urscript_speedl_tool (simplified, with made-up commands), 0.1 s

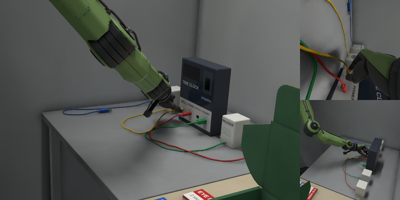R 109 434 1356, 71 58 40, -47 -2 88, 2, tips 13 33 125, 16 55 126, 7 46 63, -10 43 56. Base. Camera 484, 1 29 96, 100 -4 0

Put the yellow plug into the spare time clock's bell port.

speedl(in_tool([0.007, -0.009, 0.008, -0.01, 0.04, -0.02]), a=5)
rq_move(255)
set_thumb([0.000, 0.000, 0.000])
set_index([0.000, 0.000, 0.000])
set_middle([0.000, 0.000, 0.000])
set_ring([0.000, 0.000, 0.000])
set_base([0.000, 0.000, 0.00])
